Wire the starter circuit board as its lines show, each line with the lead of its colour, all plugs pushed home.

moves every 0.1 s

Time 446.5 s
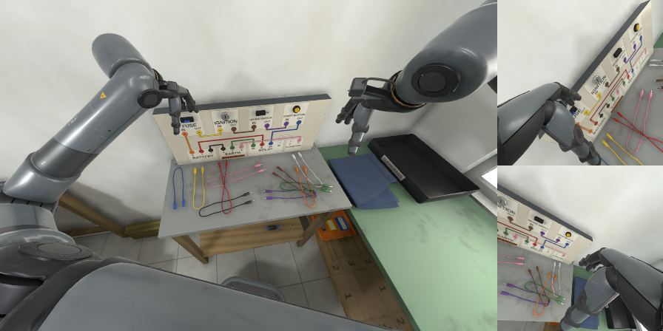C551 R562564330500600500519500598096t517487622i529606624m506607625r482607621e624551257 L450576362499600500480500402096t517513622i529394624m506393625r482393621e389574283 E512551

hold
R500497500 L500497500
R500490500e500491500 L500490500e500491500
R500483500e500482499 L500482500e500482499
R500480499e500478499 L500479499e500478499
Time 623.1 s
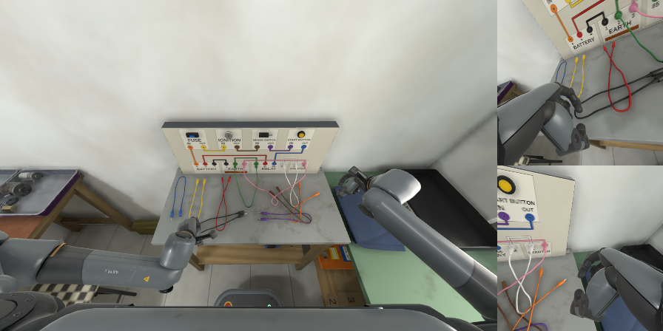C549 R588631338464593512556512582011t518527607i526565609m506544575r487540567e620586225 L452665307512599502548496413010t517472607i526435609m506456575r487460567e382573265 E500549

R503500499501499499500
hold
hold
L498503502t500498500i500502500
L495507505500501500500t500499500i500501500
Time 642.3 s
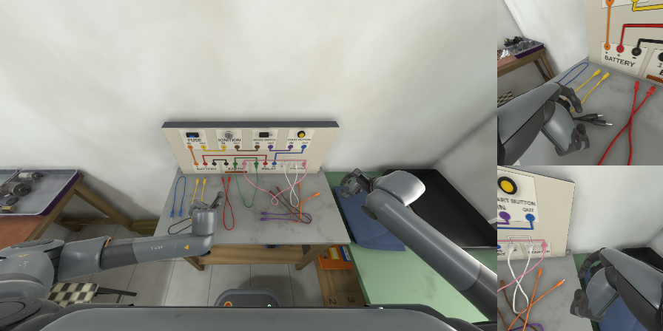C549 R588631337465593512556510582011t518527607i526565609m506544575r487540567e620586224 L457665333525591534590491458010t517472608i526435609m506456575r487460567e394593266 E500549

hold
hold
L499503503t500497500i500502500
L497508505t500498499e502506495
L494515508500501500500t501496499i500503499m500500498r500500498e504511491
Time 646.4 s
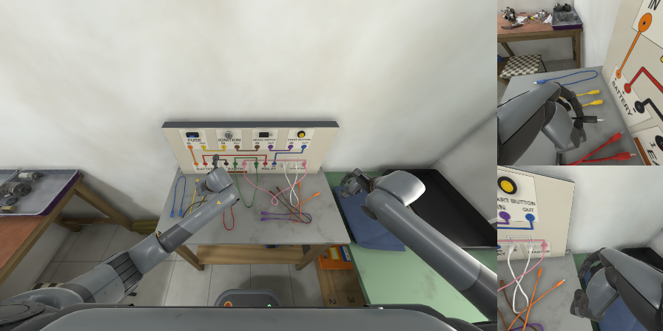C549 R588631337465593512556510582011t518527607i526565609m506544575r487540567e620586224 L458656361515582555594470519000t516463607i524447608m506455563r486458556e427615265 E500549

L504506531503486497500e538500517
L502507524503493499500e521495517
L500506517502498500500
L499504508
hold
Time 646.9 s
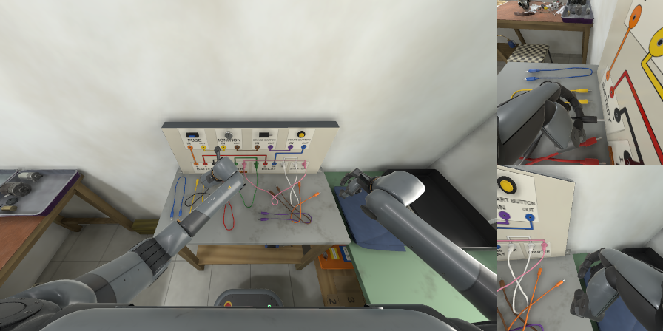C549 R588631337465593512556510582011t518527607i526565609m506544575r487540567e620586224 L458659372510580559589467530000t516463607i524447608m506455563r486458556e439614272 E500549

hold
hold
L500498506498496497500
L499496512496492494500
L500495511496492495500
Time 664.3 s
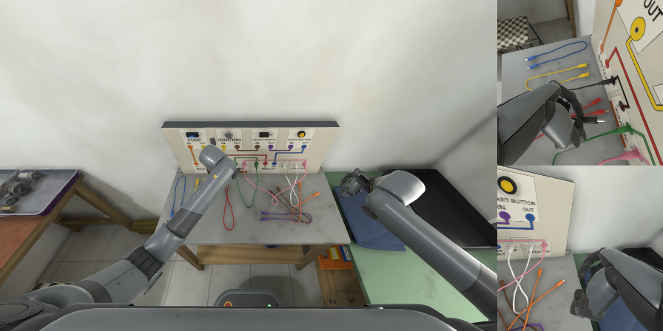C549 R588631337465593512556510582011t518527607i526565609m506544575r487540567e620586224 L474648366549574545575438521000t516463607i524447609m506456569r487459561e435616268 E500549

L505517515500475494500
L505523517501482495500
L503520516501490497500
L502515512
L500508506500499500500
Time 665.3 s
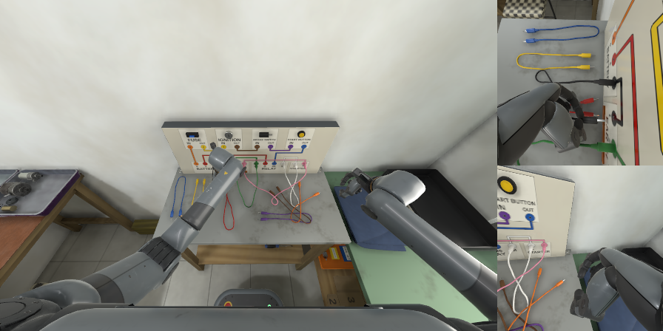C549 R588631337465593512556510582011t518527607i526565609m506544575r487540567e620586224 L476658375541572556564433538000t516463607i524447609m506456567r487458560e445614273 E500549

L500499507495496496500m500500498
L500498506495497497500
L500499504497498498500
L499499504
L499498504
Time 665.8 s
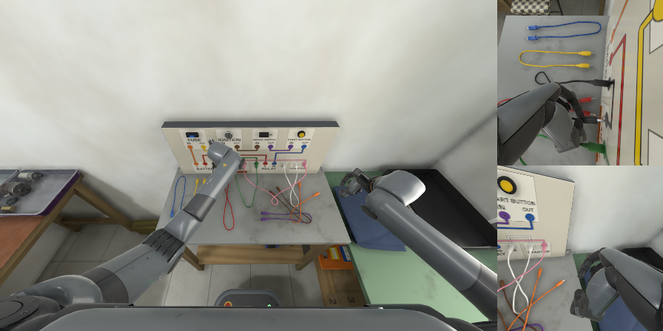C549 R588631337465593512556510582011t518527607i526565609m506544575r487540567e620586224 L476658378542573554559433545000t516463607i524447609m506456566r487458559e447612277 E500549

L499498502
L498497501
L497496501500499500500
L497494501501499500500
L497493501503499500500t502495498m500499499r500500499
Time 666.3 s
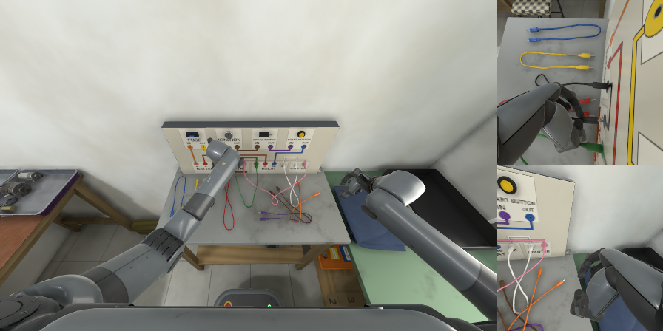C549 R588631337465593512556510582011t518527607i526565609m506544575r487540567e620586224 L474656378542572555559432545000t516463607i524447609m506456566r487458559e446612277 E500549

L496493502503499500500i500505497
L496494504502499500500t502494498i499506497
L496494504502499500500t503493497i500507496e495498501
hold
Lt503492496i499508495
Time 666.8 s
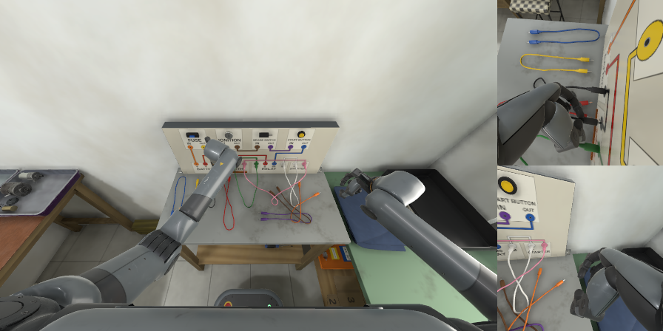C549 R588631337465593512556510582011t518527607i526565609m506544575r487540567e620586224 L473654379541571558558431543000t515462607i525446609m506455565r487458558e445612277 E500549

Li499509495r500499499
Lt503491495i499509494m500500499
hold
hold
hold
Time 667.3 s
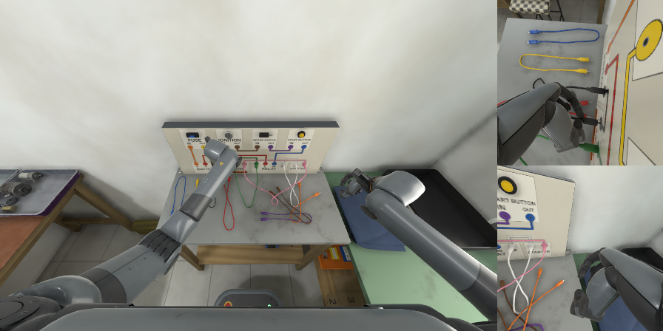C549 R588631337465593512556510582011t518527607i526565609m506544575r487540567e620586224 L473654379541571558558431543000t515462607i524447608m506455564r486457557e445612277 E500549

hold
hold
hold
hold
L501499504
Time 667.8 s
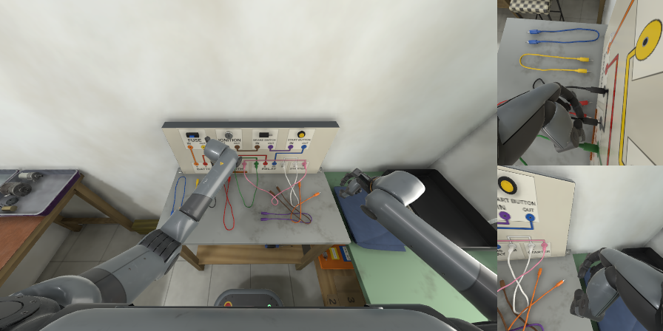C549 R589631337465593512556510582011t518527607i526565609m506544575r487540567e620586224 L473654379541571558558431544000t515462607i524447608m506455564r486457557e445612277 E500549

L501499507
L502498511501500500500
L502499515
L502499515
L501499514
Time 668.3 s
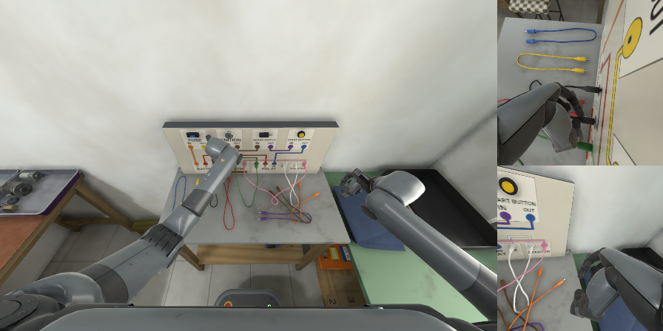C549 R588631338465593512556510582011t518527607i526565609m506544575r487540567e620586225 L473654383540571558558431544000t512460605i525445609m506455564r486457557e446610280 E500549

hold
hold
L500499505t506494498m500500499r500500499
L500499501t506498499i500507496m500501502r500501501
Lt504506502i500497499m500501507r500502506
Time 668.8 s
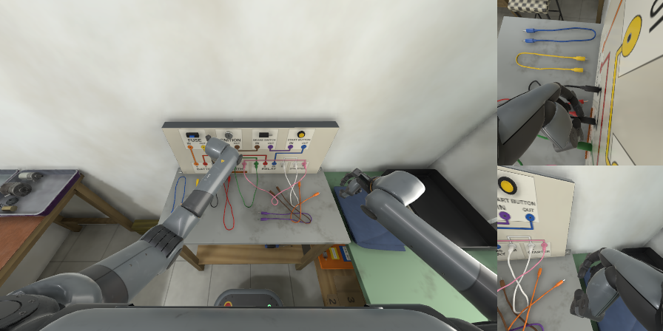C549 R588631337465593512556510582011t518527607i526565609m506544575r487540567e620586224 L473654382540570558558431543000t513460606i525445609m506456565r487458558e446610279 E500549

L500499502t504512502i501491500
L500499501t504513502i501490500m500500507r500501506
Lt505513502i501492500m500500508r500501505
Lt501504501i500497500
Lm500499505r500500502
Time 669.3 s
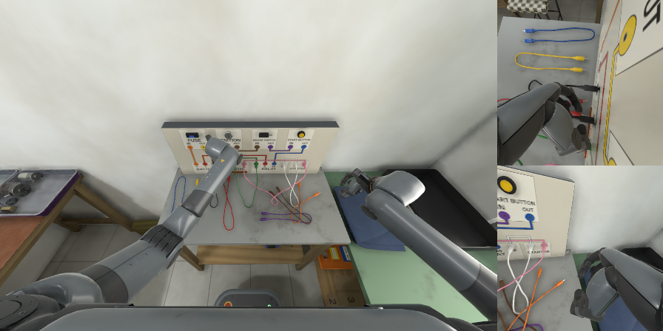C549 R588631337465593512556510582011t518527607i526565609m506544575r487540567e620586224 L473654382541570558558431543012t518474608i526434609m506457576r487460566e446610279 E500549

L499496497
L497492495m500499501
L495487493m500500499
L494482490500503501500m500500497
L493480483499511503500
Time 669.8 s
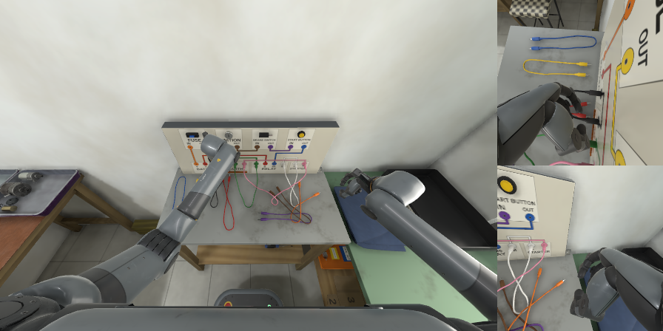C549 R588631337465593512556510582011t518527607i526565609m506544575r487540567e620586224 L471647378542571557560431541012t517473608i526434609m506456576r487460567e444612277 E500549

L493482477498518504500e480506490
L495490475498525505500
L497497475498529507500
L499501477498530507500
L501504478499531507500
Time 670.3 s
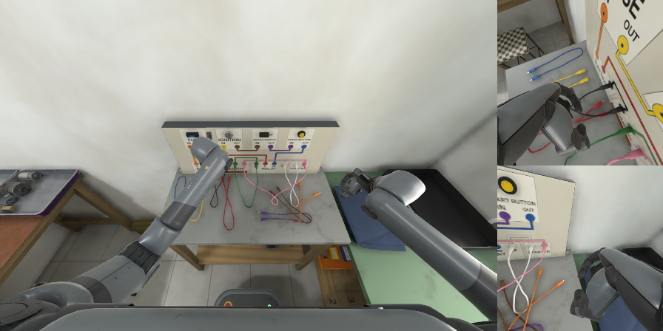C549 R588631337465593512556510582011t518527607i526565609m506544575r487540567e620586224 L470643363555578529581441506012t517473608i526434609m506456575r487460567e433614271 E500549

L501505478500531507500e475498490
L501505479501530507500
L501506479501530507500
L502506479502531507500
L502505479503531507500
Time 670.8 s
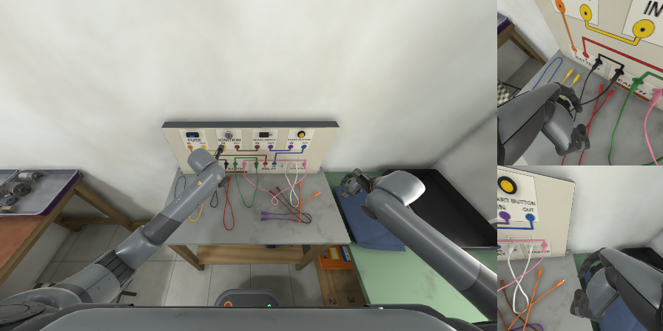C549 R588631337465593512556510582011t518527607i526565609m506544575r487540567e620586224 L471647350551586498577454457012t517473608i526434609m506456575r487460567e420613265 E500549

L502505479504530506500e475493490
L502505479504530506500e474491490
L501505479504530506500
L502505479505531505500
L502506479506530504500
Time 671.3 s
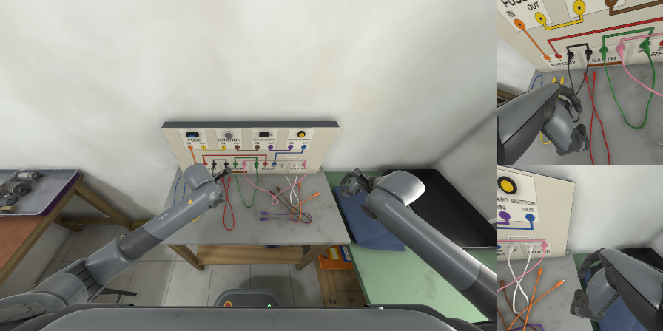C549 R588631337465593512556510582011t518527607i526565609m506544575r487540567e620586224 L471650338533592481544467416012t517473608i526434609m506456575r487460567e407608259 E500549

L502506479506530504500
L503505478507530503500
L503505479507530502500
L503506478507530502500e478483491
L503506478508530502500
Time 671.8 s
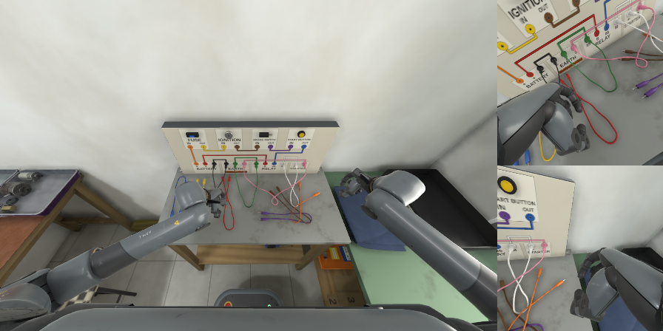C549 R588631337465593512556510582011t518527607i526565609m506544575r487540567e620586224 L472653326515597479491481402012t517473608i526434609m506456575r487460567e395601252 E500549

L503506479508530501500
L503507478507530500500
L503509478507530499500
L503512480506526498500
L502515484505521498500
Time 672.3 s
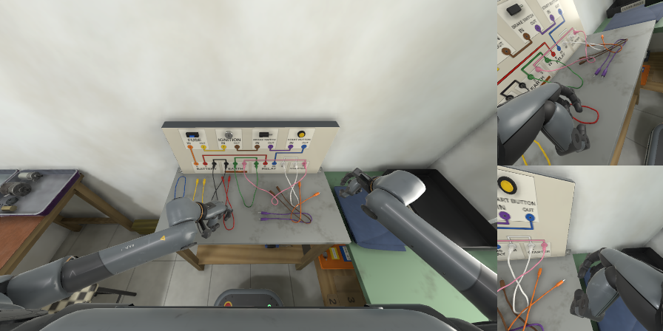C549 R588631337465593512556510582011t518527607i526565609m506544575r487540567e620586224 L474659315506599487441493420012t517473608i526434609m506456575r487460567e387591248 E500549

L501517491503513499500
L500516496502505499500
L500510499
L500503500500500500500
hold
L500500500
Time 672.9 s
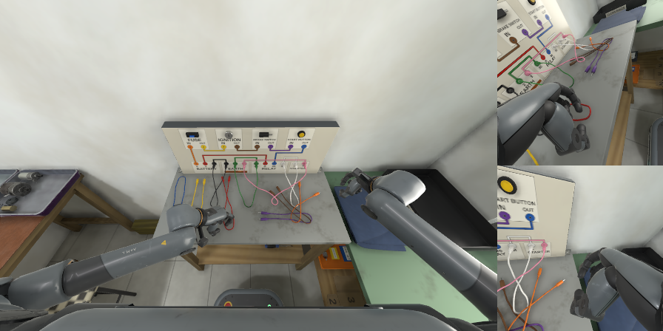C549 R588631337465593512556510582011t518527607i526565609m506544575r487540567e620586224 L474664313506599489434496425012t517473608i526434609m506456575r487460567e386591248 E500549

Lt500497499i500503500
L501503503t500498499i500501500
L502508507t501496498i500504498m500501498r500500498
L503516511t500497500i500503500m500501500r500500499
L503521512t500499499i500503499m500500499
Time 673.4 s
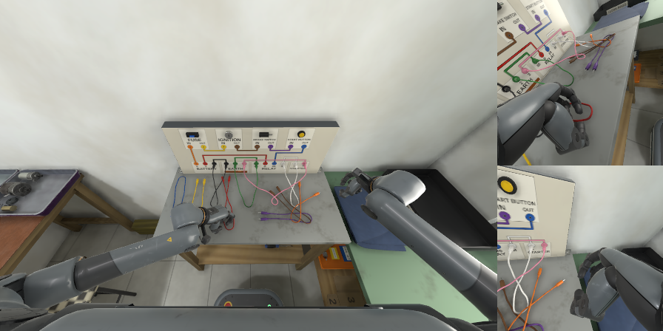C549 R588631337465593512556510582011t518527607i526565609m506544575r487540567e620586224 L475670317506599489434495425006t518469607i525438608m506457574r487460566e389594250 E500549

L502518508t500501501i500500501m500500501r500500501
L501510503t500501500i500501500
L500505500t500497499i499504499m500500498r500500499
L500504499t500499500i500501500m500499500r500500501
Lt500496499i500503499m500500499r500500499
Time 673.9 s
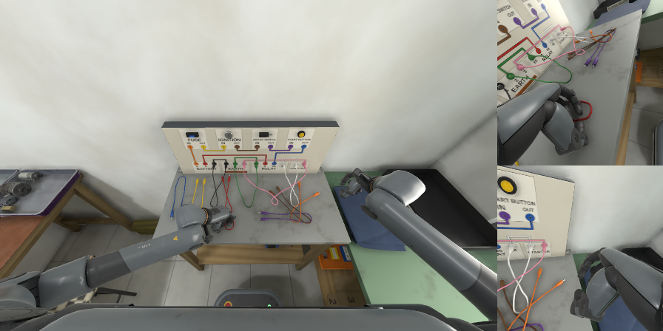C549 R588631337465593512556510582011t518527607i526565609m506544575r487540567e620586224 L475674318506599489434496425003t518468606i525441607m506456574r487460566e391597251 E500549

Lt499500501i500497502m500500501r500500501
hold
Lt499501502i500496503m500500501
L499503500t500499501i500500502
Lt500496501i500503502
L499503500
Lt500496501i500504501
Lt500497500i500505500
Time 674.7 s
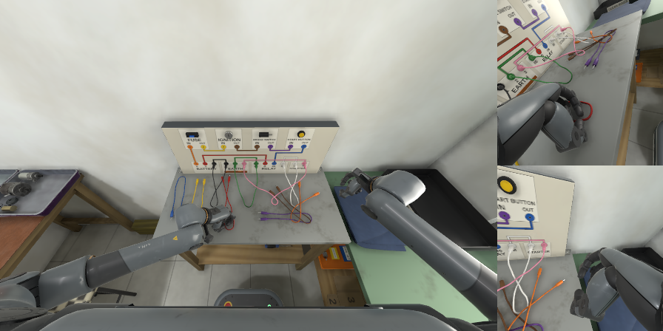C549 R588631337465593512556510582011t518527607i526565609m506544575r487540567e620586224 L476673318506599490434496425000t518464607i525444609m506456575r487460567e391597251 E500549

Lt500497500
Lt500497500i500504500
L499503499t500497500i500504500
hold
Lt500499500i500502500
Lt500498499i500502499
Lt500496498i499504498m500500497r500500497
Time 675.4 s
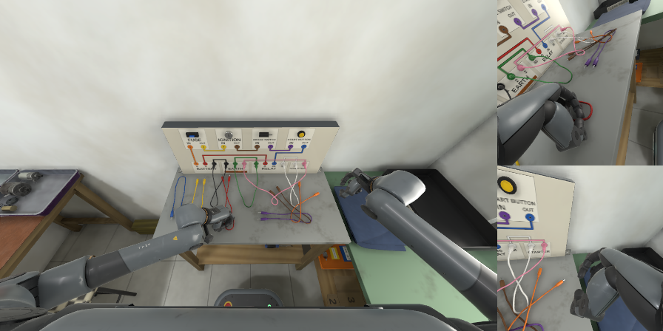C549 R588631337465593512556510582011t518527607i526565609m506544575r487540567e620586224 L475673318506599489434496425000t518462607i524449609m506456575r487460567e391597251 E500549

Lt501494497i500506496
Lm500500497r500500497
Lm500500497r500500497
Lm500500497r500500497
Lm500500497r500500497
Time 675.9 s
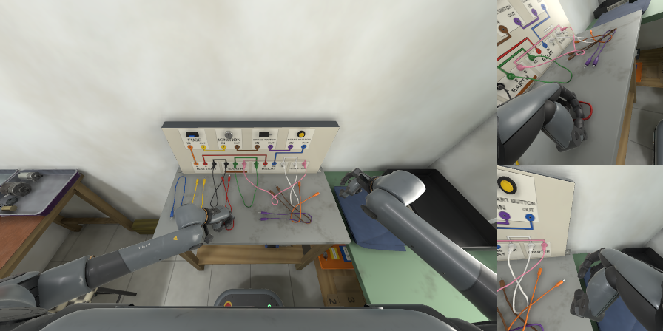C549 R588631337465593512556510582011t518527607i526565609m506544575r487540567e620586224 L475674318506599489434496425000t518462607i524449608m506456569r487460561e391597251 E500549

Lm500500497r500500497
Lm500500497
Lm500500497r500499497
Lm500500497
hold
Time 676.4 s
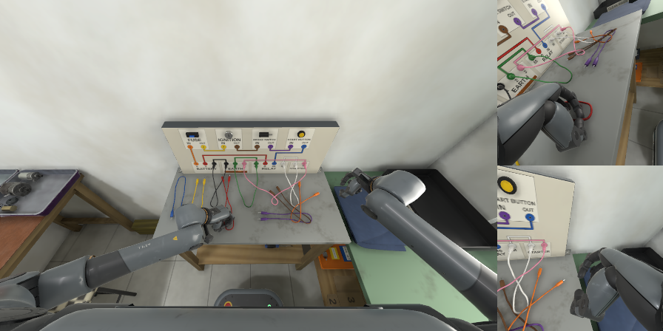C549 R588631337465593512556510582011t518527607i526565609m506544575r487540567e620586224 L475674318506599489434496425000t518462607i524449608m506456565r487459557e391597251 E500549

Lm500499498r500499499
L499500499
L499495499r500499499
L499488500
L500482500r500499500
L500476500t500496498i500504498
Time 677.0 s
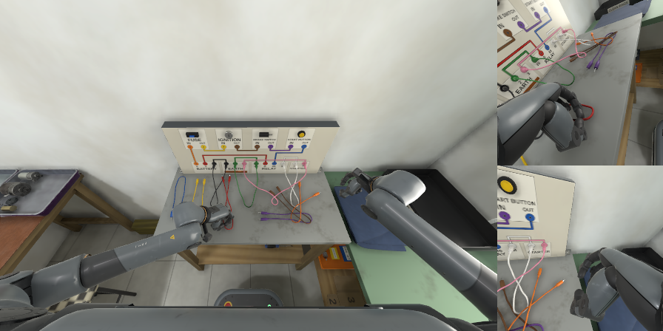C549 R588631337465593512556510582011t518527607i526565609m506544575r487540567e620586224 L475669318506599489434496425000t518462607i524449609m506455563r486457556e390595251 E500549

L500469500t500497499i500502499m500500501r500500501
L500463501499500500500m500501502r500501502e489479509
L500459502498500499500m500501503r500501502e488476511
L500457504497500498500r500501502
L500457505496500498500m500500502
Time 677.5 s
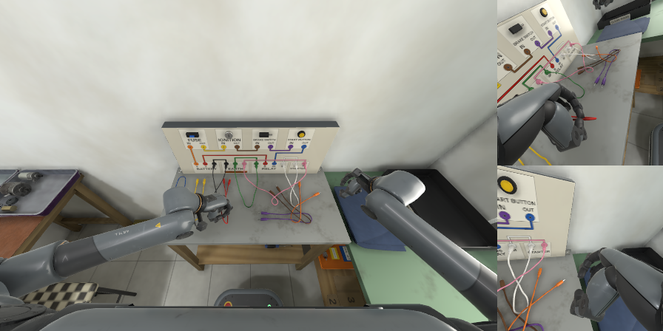C549 R588631337465593512556510582011t518527607i526565609m506544575r487540567e620586224 L475648319508599487435495425000t518462608i524449609m506456566r487458559e384584255 E500549

L499456506495501498500
L499457506495501498500r500500501
L500456507495500498500i500503498
L500457507495500497500
L500457507495500497500
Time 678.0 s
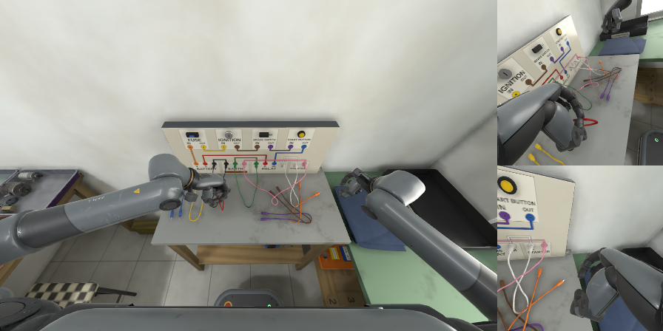C549 R588631337465593512556510582011t518527607i526565609m506544575r487540567e620586224 L475624322512597478434491425000t518462608i524449609m506456567r487458560e380570261 E500549

L500457506495500497500
L500457506495500498500
L499457506495500498500
L500461506496500498500
L500467504497500498500
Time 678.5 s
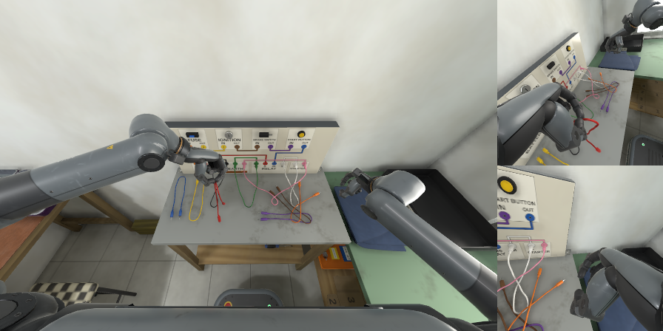C549 R588631337465593512556510582011t518527607i526565609m506544575r487540567e620586224 L475600325516594471434488426000t518462608i524449609m506456567r487458560e380560266 E500549

L500474502497500499500
L500481501
L500490501
hold
hold
